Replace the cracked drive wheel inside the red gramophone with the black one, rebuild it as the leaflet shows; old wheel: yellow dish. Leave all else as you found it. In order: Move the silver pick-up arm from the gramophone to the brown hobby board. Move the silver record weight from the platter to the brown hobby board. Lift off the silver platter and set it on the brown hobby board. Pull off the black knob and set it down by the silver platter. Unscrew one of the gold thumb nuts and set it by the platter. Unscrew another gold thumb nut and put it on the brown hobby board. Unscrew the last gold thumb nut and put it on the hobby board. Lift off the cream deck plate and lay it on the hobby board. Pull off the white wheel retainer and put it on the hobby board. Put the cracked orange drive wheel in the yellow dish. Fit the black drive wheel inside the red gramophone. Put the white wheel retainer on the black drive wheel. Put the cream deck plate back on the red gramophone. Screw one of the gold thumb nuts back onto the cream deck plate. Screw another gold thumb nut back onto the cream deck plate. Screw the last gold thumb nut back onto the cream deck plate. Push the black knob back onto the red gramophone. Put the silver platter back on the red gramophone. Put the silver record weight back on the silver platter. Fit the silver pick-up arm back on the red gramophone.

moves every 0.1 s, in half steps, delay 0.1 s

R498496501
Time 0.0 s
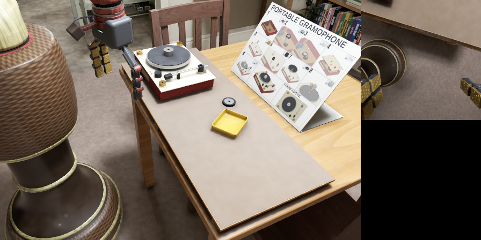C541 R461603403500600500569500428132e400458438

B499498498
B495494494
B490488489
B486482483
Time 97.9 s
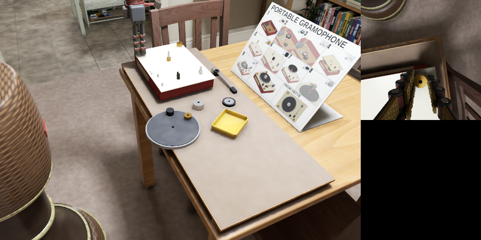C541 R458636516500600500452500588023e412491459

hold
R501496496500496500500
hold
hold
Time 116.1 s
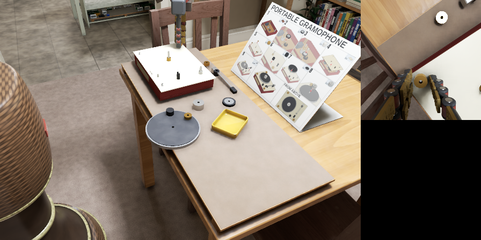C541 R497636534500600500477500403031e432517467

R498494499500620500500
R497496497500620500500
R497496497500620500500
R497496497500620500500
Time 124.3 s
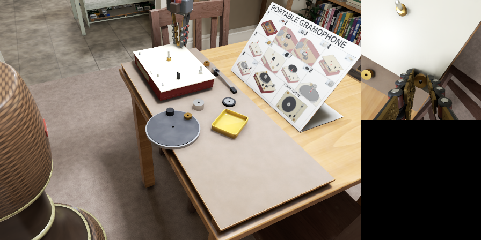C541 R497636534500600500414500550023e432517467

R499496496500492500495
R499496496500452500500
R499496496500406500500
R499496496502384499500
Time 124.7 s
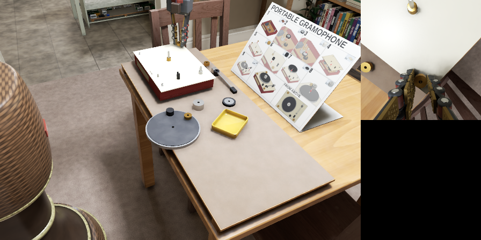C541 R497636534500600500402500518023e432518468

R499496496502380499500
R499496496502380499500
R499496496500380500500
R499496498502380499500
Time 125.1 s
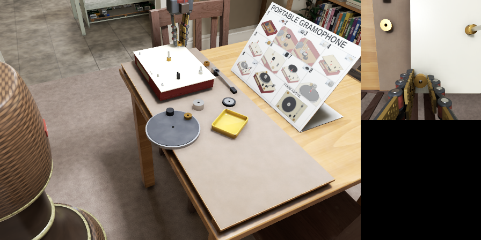C541 R497636534500600500417500444023e432517467

R499496498502380499500
R499494498502380499500
R499494498501378498500
R499494498502378499500
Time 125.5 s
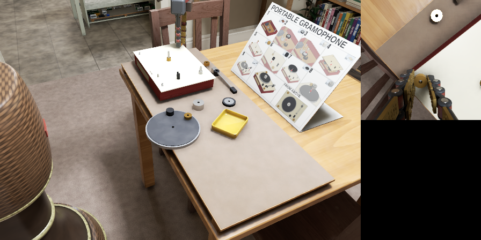C541 R497636534500600500502500400023e432517467

R499496498502380499500
R499496498500380500500
R499494498502380499500
R498494499502380499500
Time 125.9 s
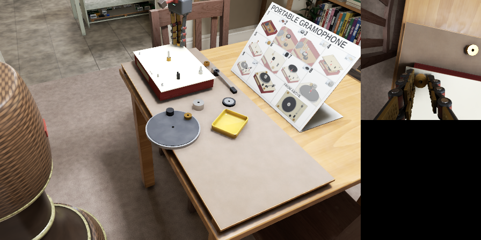C541 R497636534500600500572500430023e432517467

R498494499502380499500
R498494499500380500500
R498494499500380500500
R498494499502380499500
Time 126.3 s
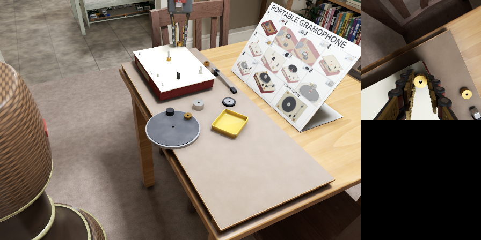C541 R498636534500600500598500522023e432518467

R498494499502380499500
R498494499502380499500
R498494499502378499500
R497494497502378499500
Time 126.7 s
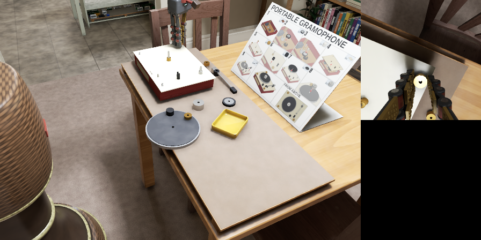C541 R498636534500600500554500584023e432517467

R497496497502380499500
R497496497502380499500
R497496497500388500510
R497496497500430500508
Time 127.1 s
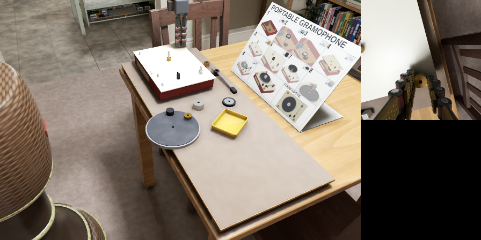C541 R497636534500600500470500595023e432517467

R497496497502474499500
hold
R497496497500500500500
hold
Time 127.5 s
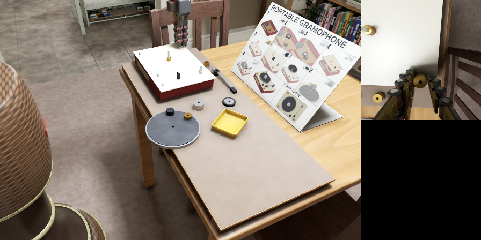C541 R497636534500600500450500587031e431517467

hold
hold
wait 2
R499496496500546500500
R499496498500594500500
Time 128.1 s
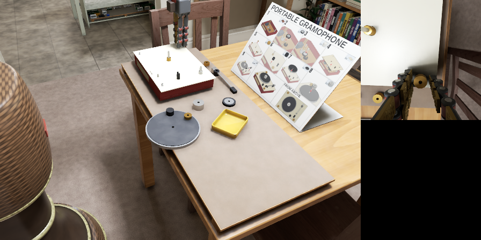C541 R497636534500600500450500587031e431517467

R499496498500612500500
R499494498500614500500
R499494496500614500500
R499496496500614500500
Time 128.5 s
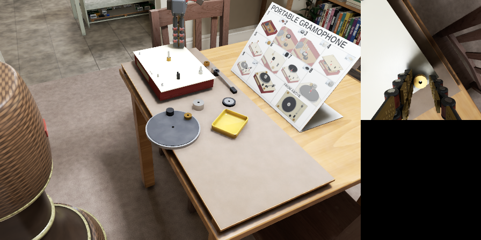C541 R497636534500600500533500594031e432517467

R499496496500614500500
R499496498500614500500
R499496498500612500500
R497496497500612500500
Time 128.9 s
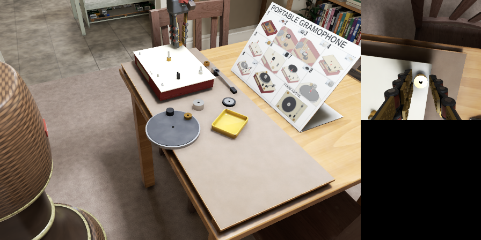C541 R497636534500600500588500548031e432517467

R497496497500614500500
R499494496500614500500
R499496496500614500500
R499496496500614500500
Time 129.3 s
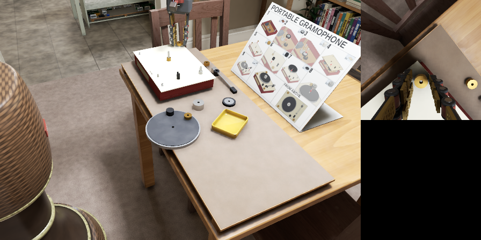C541 R497636534500600500595500467031e432517467

R499496496500614500500
R499496498500612500500
R499496498500612500500
R497496497500614500500
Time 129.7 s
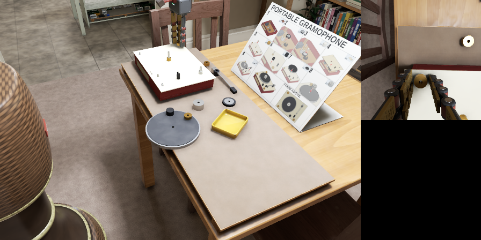C541 R498636534500600500539500408031e432517467

R497494497500614500500
R497496497500606500488
R499496496500568500500
R499496496
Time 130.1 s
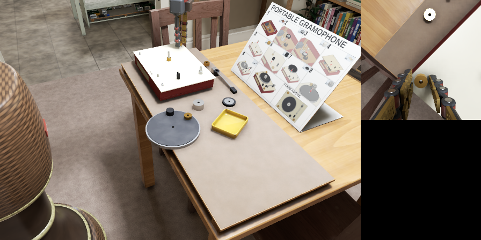C541 R497636534500600500460500409031e431517468

hold
hold
hold
hold
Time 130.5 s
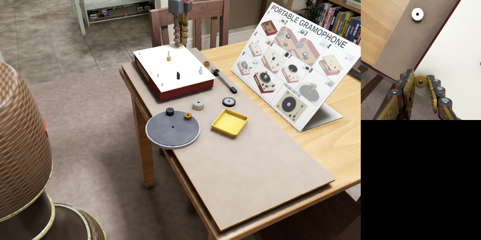C541 R497636534500600500450500414023e432517467

hold
R497496497502492499495
R497496497502454499500
R498496499500410500500
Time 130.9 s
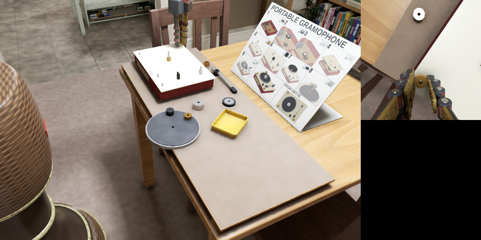C541 R497636534500600500455500411023e431517467

R499496498500390500500
R499496498500386500500
R499496498500384500500
R498496499500384500500
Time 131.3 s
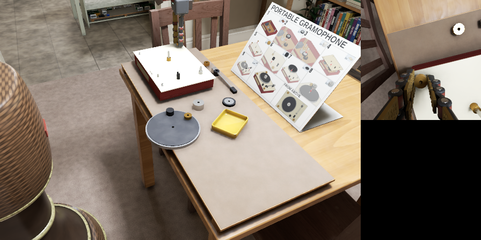C541 R498636534500600500533500406023e432517467

R498496499500384500500
R498496499500384500500
R498496499500384500500
R499496496500386500500
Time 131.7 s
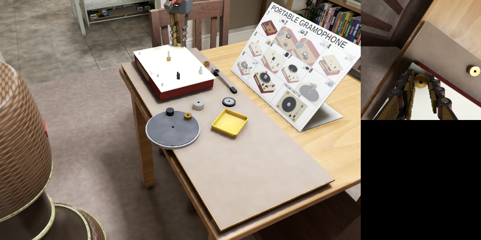C541 R497636534500600500596500473023e431517468

R499496496500386500500
R499496496500384500500
R498496499500384500500
R498496499500384500500
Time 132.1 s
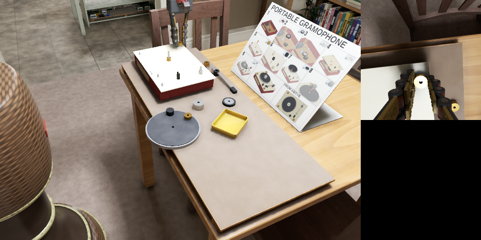C541 R497636534500600500589500545023e432517468

R498496499502384499500
R499496496502384501500
R499496496500386500500
R499494496500394500500
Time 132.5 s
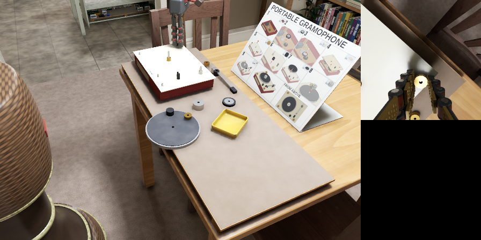C541 R497636534500600500515500599023e432517467

R498492499500432500500
R499490496502474499500
hold
hold
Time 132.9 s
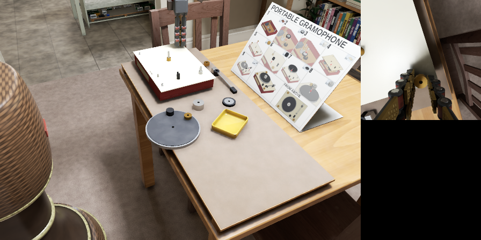C541 R497635534500600500484500599022e431516467

hold
R498496499
hold
hold
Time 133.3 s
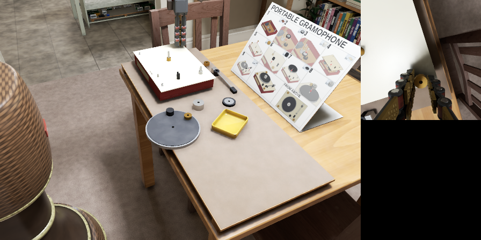C541 R497635534500600500485500599022e431516467

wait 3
R497482497
R499472496
R501468498500508500500
R505474495500520500500
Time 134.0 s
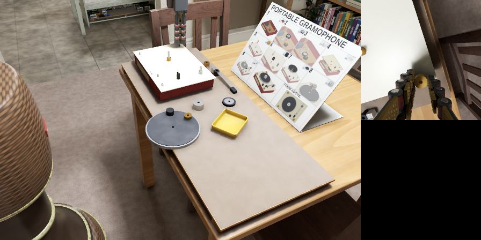C541 R497632534500600501485499599022e431515467

R519482495500534500500
R533492493500548500500
R545506492501566502500
R552516492500580500500
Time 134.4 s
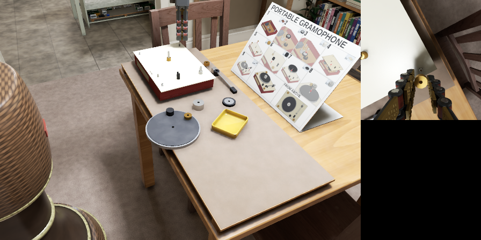C541 R502629533500600500514500599022e434518466

R553522490500586500500
R551524490499586498500
R545528492499582498500
R537530492499576498500
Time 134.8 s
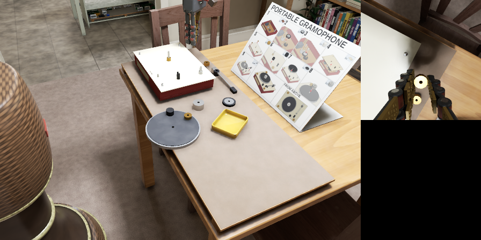C541 R513634533499600500564500577022e439528466

R523530494502558499500
R509528495502536499500
R501536496499518498500
R496544495499506498500
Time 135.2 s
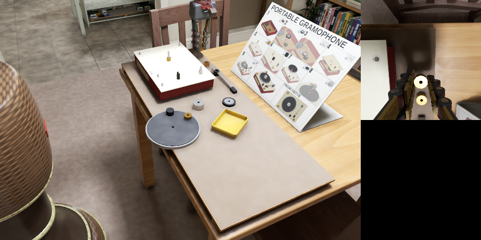C541 R519642532499600500591500541023e443541466

R496540495
R497522497
R497506497
hold
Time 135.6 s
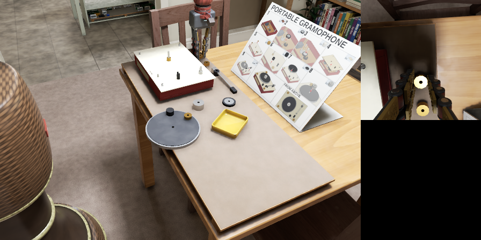C541 R519650532500600500592500540023e443546467

hold
R496496495
R496496495
R496496495500500500514
hold
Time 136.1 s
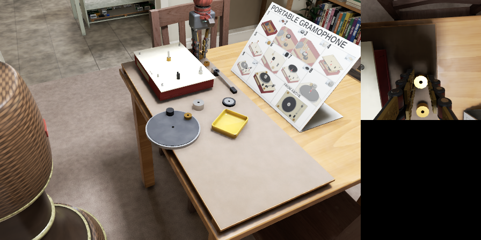C541 R519650532500600500591500540023e443546467

hold
hold
hold
hold
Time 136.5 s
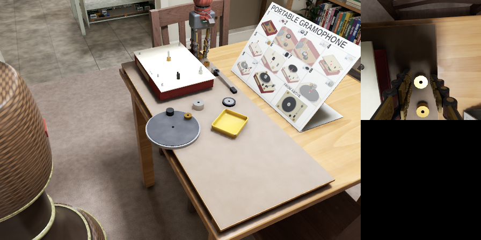C541 R519650532500600500591500540037e443546467

hold
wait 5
R496478495
R496458495502500499487
R496438495
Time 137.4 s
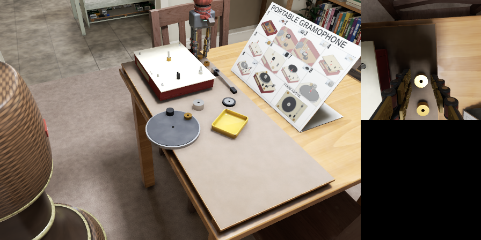C541 R519648532500600500591500540037e443545467

R495434491500504500500
R490440478500518500500
R485450459500536500500
R476460434501552502500
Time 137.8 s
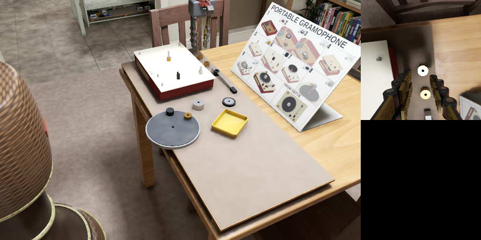C541 R518636529501600501595499532030e442533465

R468466413499562502500
R461474401499568502500
R460478399498572501500
R461482396498572501500
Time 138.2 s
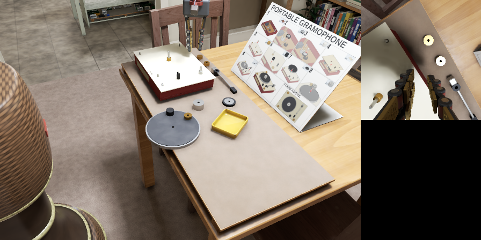C541 R511630511500600501599500486024e438512456

R460484397499572502500
R460484397499572502500
R462484398499572502500
R463484402499568502500
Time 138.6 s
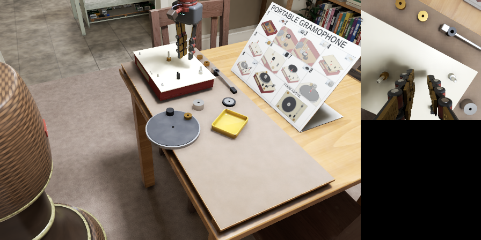C541 R502627487500600501574500432024e432493441

R465484408498564501500
R472484429498550501500
R482488451499532502500
R491492475499516502500
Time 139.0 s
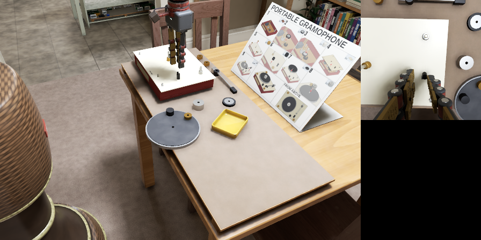C541 R496625472501600501544501410024e428485433

hold
hold
hold
hold
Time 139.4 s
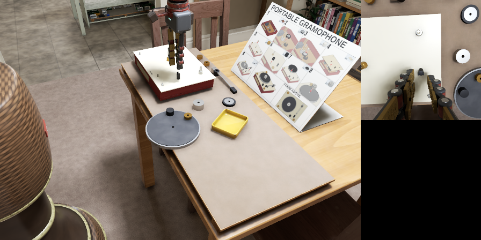C541 R496625471500600500542500409024e428485433

hold
R499498498
hold
hold
R499496498
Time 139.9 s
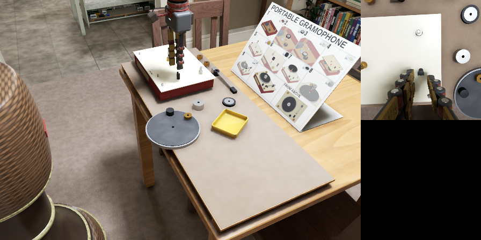C541 R496625471500600500542500409024e428485433

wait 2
R499510496
R499522496
R497532497
R499532498
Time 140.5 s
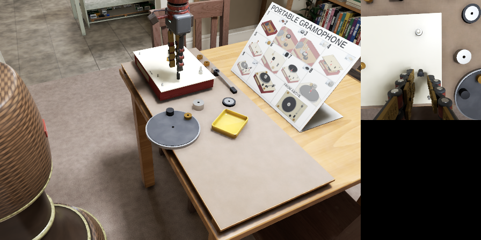C541 R496628471500600500542500409024e430488434

R497530497
R499526496
R499520498
R499514498
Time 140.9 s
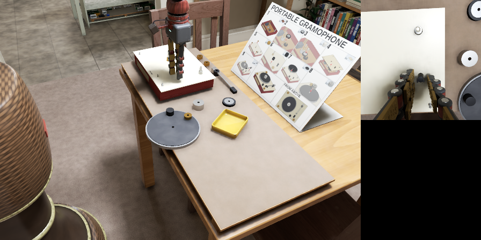C541 R496635471500600500542500409024e432491435

R498506499
hold
hold
R499496496500500500476
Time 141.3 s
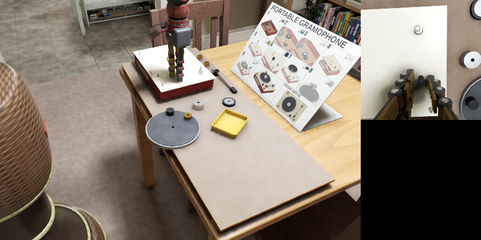C541 R496637471500600500542500409024e433492435

hold
hold
hold
hold
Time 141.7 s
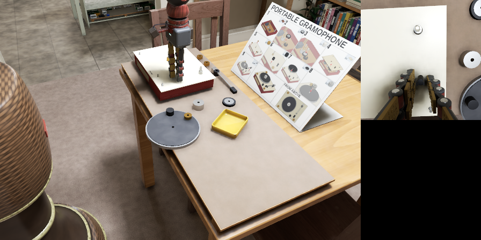C541 R496637471500600500542500409016e433492435

hold
hold
hold
hold
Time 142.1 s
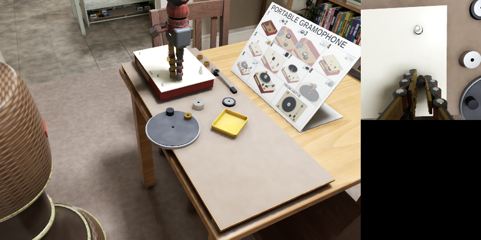C541 R496637471500600500542500409013e433492435

hold
R499496498504500501500
R499496498507498502500
R499494498509498504500
R499494498509498504500
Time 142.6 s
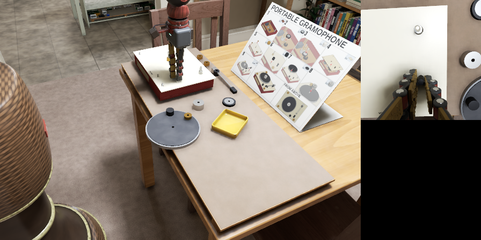C541 R496637471499600502543503410013e433492434

R499494498509498502500
R499494498507500502500
R499494498507500502500
R499494498507500502500
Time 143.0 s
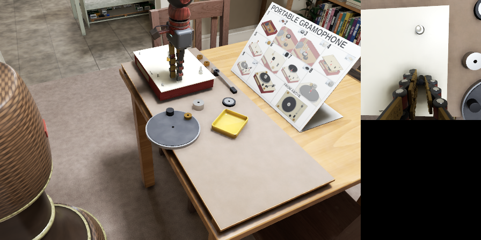C541 R496637471497600505543506410013e433492433

R499492496507500502500
R499492496507500504500
R499492498509500504500
hold
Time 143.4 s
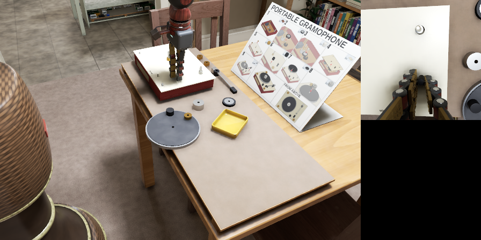C541 R496637471496600507543508410013e434492432

R499494498507500502500
R499494498507500502500
R499492498507500502500
R499492498507500502500
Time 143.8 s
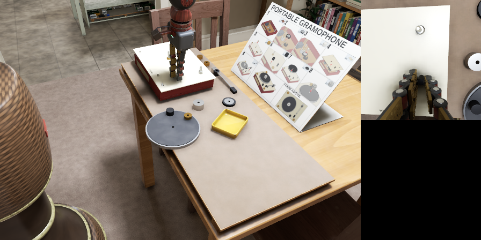C541 R496637471495599510543511411013e434492431

R499484498
R499474496
R499466496
R498462499
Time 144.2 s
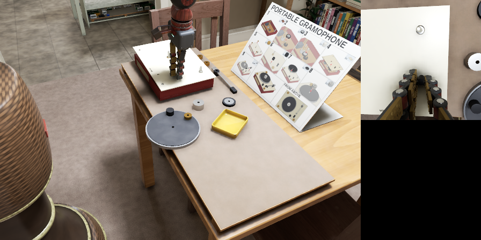C541 R496635471494599511543513411013e434491431

R499454498500502500500
R499450498498502499500
R499454498498500499500
R498466499
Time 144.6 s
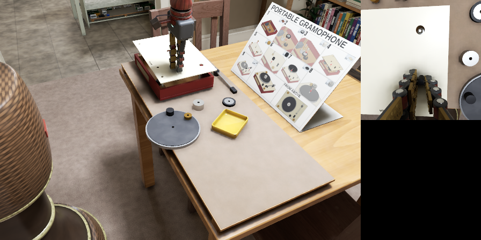C541 R496626470496600509543510410013e430485430

R498480499502500499500
hold
hold
hold
